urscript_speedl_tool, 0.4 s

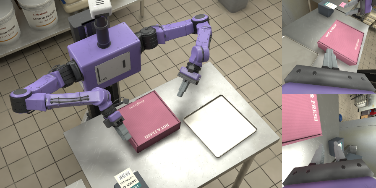R -95 1411 776, 52 62 -59, 40 -79 -47, 33. L 156 1396 991, -44 64 -63, -82 0 57, 0. Base. Camera 2440, -2 81 58, 100 2 0

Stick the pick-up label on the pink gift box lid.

speedl(in_tool([-0.179, 0.071, 0.079, 0.00, -0.21, 0.13]), a=5) # right
rq_move(125) # right
speedl(in_tool([0.000, 0.000, 0.000, 0.00, 0.00, 0.00]), a=5) # left
rq_move(255) # left
set_base([0.000, 0.000, 0.000])
